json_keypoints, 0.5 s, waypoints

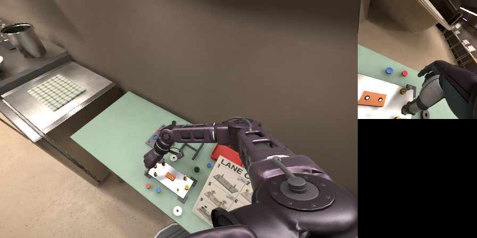R 404 -58 76, 0 0 -100, -15 99 0, 48, tips 12 -1 105, 13 81 105, 5 36 63, -9 33 55, -18 33 50. Base. Camera 119 -35 758, 56 -27 -78, -44 -90 0
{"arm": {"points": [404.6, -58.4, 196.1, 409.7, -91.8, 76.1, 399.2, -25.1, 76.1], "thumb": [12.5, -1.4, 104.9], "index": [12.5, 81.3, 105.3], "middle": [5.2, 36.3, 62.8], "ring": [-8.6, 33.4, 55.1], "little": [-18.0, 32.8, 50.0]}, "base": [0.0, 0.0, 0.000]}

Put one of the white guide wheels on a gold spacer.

{"arm": {"points": [446.1, -173.2, 209.4, 435.4, -195.8, 89.4, 457.1, -150.2, 89.5], "thumb": [12.7, 8.9, 104.6], "index": [12.6, 69.2, 105.0], "middle": [5.2, 36.2, 61.7], "ring": [-8.6, 34.0, 55.5], "little": [-17.8, 32.8, 50.1]}, "base": [0.1, 0.0, 0.000]}
